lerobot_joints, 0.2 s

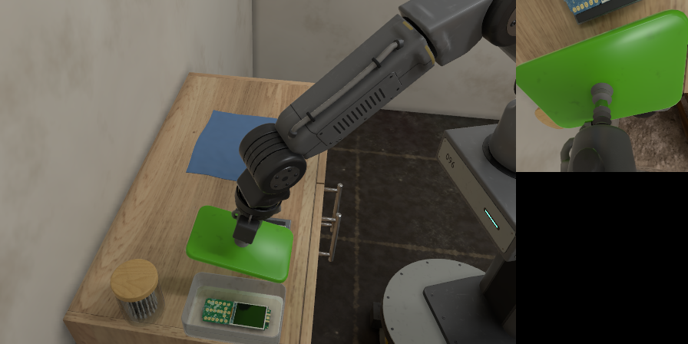R joints -19 45 -8 82 -4 42 -48, 648 117 114, 22 -9 -97, -88 41 -24, 0. Torso joints 490. Base. Camera 699 586 720, -12 -71 -69, -99 17 0
{"j1.pos": -19.2, "j2.pos": 45.2, "j3.pos": -7.7, "j4.pos": 82.1, "j5.pos": -4.4, "j6.pos": 41.8, "j7.pos": -47.9, "grip.pos": 0, "t1.pos": 489.9, "forward.pos": 0.0, "left.pos": 0.0, "turn_left.pos": 0.0}

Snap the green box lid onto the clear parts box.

{"j1.pos": -17.6, "j2.pos": 54.6, "j3.pos": -3.1, "j4.pos": 66.0, "j5.pos": -0.4, "j6.pos": 55.2, "j7.pos": -49.0, "grip.pos": 0, "t1.pos": 489.8, "forward.pos": -0.2, "left.pos": 0.0, "turn_left.pos": 0.0}
